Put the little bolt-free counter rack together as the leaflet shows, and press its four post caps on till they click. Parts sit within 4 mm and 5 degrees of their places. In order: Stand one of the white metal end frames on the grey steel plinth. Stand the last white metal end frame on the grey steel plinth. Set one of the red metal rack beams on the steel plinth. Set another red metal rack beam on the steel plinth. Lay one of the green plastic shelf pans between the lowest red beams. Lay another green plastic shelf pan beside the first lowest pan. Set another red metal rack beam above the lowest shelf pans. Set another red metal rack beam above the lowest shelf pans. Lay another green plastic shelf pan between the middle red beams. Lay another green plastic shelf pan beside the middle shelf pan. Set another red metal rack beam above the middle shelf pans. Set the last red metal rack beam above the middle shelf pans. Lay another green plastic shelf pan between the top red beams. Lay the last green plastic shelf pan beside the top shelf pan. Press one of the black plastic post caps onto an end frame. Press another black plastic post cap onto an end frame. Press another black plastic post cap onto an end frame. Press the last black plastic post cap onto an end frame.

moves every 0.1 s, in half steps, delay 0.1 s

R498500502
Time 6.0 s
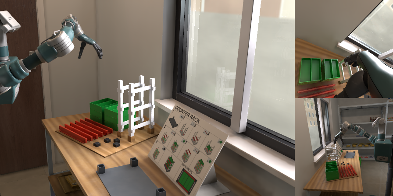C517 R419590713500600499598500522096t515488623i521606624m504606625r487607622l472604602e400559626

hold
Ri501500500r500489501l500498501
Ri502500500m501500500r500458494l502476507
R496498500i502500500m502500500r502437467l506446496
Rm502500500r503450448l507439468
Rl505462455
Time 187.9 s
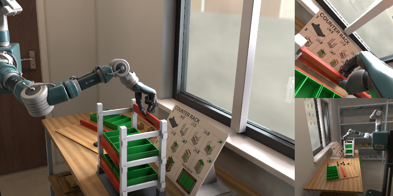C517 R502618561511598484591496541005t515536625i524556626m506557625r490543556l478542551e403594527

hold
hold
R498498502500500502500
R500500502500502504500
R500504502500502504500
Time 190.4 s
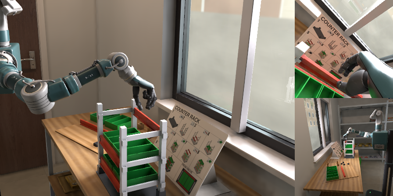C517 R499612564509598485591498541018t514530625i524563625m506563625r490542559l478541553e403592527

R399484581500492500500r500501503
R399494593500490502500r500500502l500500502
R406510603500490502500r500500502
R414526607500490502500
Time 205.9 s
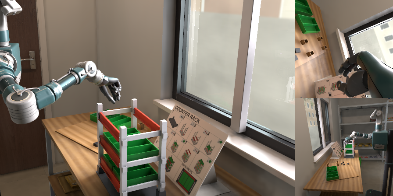C517 R464624614547588503527482595017t515531624i524563626m507562625r490540566l479539559e394602521

R492566616497464484500
R492566618497464484500
R492566618499464484500
R492566616499462484500
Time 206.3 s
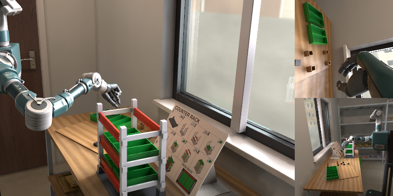C517 R463636635554583513503483598017t515531624i524563626m507562625r490540566l479539559e401610532

R492566616499462482500e535534573
R494566616499464482500
R494564616499464484500
R494564616499464484500
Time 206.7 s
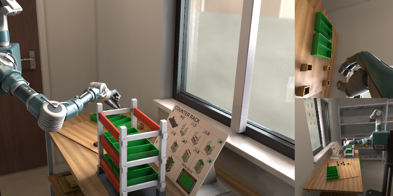C517 R462650660558577527475485596017t515531624i524563626m507562625r490540566l479539559e408619548

R494564614499462484500
R494566614497462484500
R496564614497464482500
R496564614499464484500
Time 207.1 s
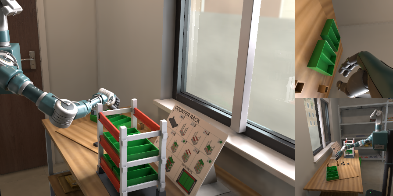C517 R461665688557570543446492584017t515531624i524563626m507562625r490540566l479539559e414624574

R496560606499466484500
R495554596498470486500
R493538572498478488500
R494526546498484492500
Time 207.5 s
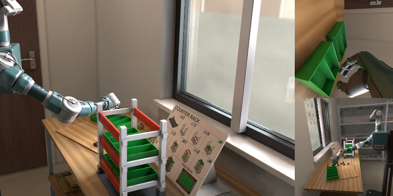C517 R460675706553565554430498571017t515531624i524563626m507562625r490540566l479539559e412628593

R499512520
hold
R498498500
hold
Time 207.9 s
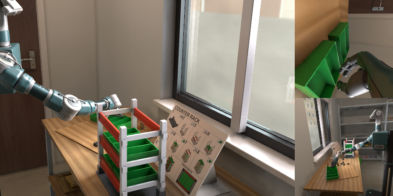C517 R460678711552564556427500568017t515531624i524563626m507562625r490540566l479539559e410629602

R498500500
R498512500
R496526500
R494536500
